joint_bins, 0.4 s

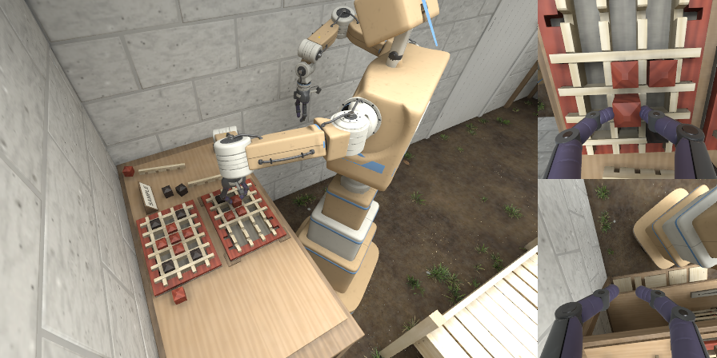R joints 104 14 -110 104 -71 9 40, 360 -136 980, 0 0 -100, -76 65 0, 20, tips 0 -19 146, 0 18 147. L joints 86 51 -112 99 -65 -7 19, 365 362 874, 2 -1 -100, 48 88 0, 28, tips 0 22 146, 0 -23 146. Torso joints 576. Base. Camera -111 870 1718, 37 -58 -73, -84 -55 1

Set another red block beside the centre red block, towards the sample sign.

128 128 128 128 128 128 128 42 128 128 128 128 128 128 122 126 127 123 133 126 125 27 128 128 128 128 128 128 128 128 128 128
